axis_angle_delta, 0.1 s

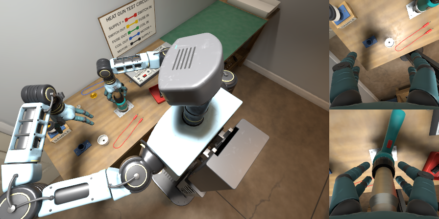R 520 46 155, 0 -1 -100, -13 -99 1, 58, tips 18 -37 131, 19 37 131, -19 35 130, -19 -37 130. L 444 295 272, 0 0 -100, -47 -88 0, 112, tips 18 66 131, 19 -66 131, -19 -67 131, -19 66 131. Base. Camera -34 214 887, 35 -35 -87, -72 -70 -1

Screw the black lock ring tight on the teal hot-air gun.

right position: 0.0 0.0 0.1; rotation: 0.22 -0.62 0.75 0.6; gripper: 5.6; thumb: 0.0 0.2 0.1; index: 0.0 0.0 0.0; middle: 0.0 0.1 0.1; ring: 0.0 0.1 0.0
left position: 0.0 0.0 0.0; rotation: 0.93 -0.33 0.17 0.1; gripper: 11.1; thumb: 0.0 0.0 0.0; middle: 0.0 0.0 0.0; ring: 0.0 0.0 0.0
base: 0.0 0.0 0.0
